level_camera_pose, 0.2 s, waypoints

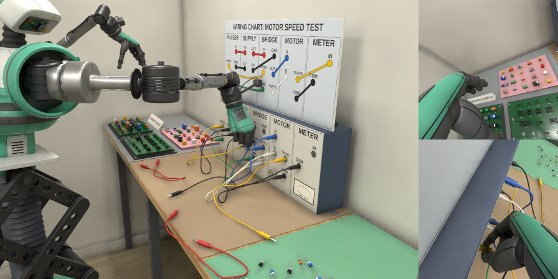R 124 390 1153, 8 92 39, 35 34 -87, 0, tips 11 38 124, 16 58 126, 7 44 66, -10 41 59, -21 41 54. L -321 157 1489, 0 100 0, -70 0 -71, 96, tips 15 12 123, 21 -106 124, 4 -106 125, -13 -107 122, -28 -104 102. Base. Camera 510, 0 31 95, 100 1 0
R531598538508592539535534413000t500500500i500500500m500500500r500500500l500500500 L420539622500600500430500429096t500500500i500500500m500500500r500500500l500500500 B500500500

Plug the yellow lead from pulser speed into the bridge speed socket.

R533597539t507527488i506471486m500500498r500501498l500500499
